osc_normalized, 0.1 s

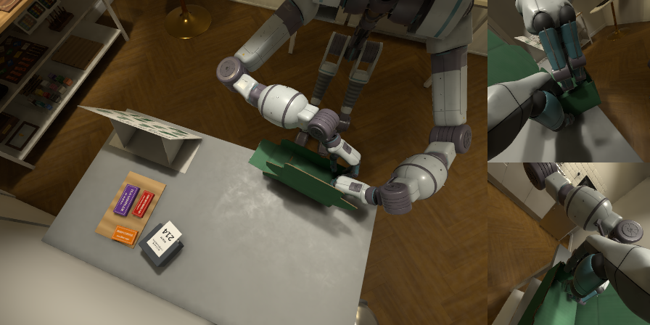R 629 76 942, 25 7 -96, 10 99 10, 20, tips 21 38 153, 30 78 155, 6 79 156. L 694 102 875, -1 -9 -100, 10 99 -9, 4, tips 20 -49 152, 30 -72 153, 5 -74 154. Base. Camera 1076 -119 1893, -34 -18 -93, -36 93 -5

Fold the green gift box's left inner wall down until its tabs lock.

[0.000, 0.000, 0.038, 0.000, 0.000, 0.000, 0.66, 0.000, 0.000, 0.000, 0.000, 0.000, 0.000, 0.000, -0.010, -0.008, 0.000, 0.000, 0.000, 0.000, 0.000, 0.000, 1.00, 0.001, 0.035, 0.018, -0.001, -0.026, 0.014, 0.003, -0.010, 0.000, 0.000, 0.000, 0.000]
